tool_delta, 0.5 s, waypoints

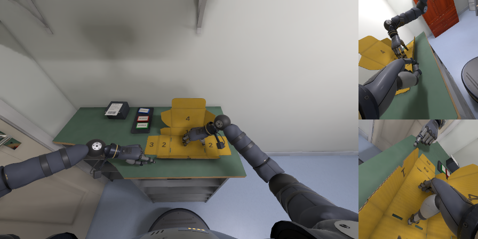R 87 598 363, -1 100 9, -100 -1 2, 91, tips 11 -7 124, 19 100 125, 3 99 124, -13 101 122, -27 100 105. L -186 593 254, 26 97 3, -95 26 -15, 0, tips 33 -78 95, 28 -109 121, 6 -40 64, -10 -38 59, -22 -37 54. Base. Head -2 47. Camera 1463, 0 73 68, 100 0 0

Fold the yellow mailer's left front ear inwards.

R505497514501502499498t503502501i502498500m501500502r500500500l500501500 L478485506500502509500t500500500i500499500m500500500r500500500l501500500 B500500500
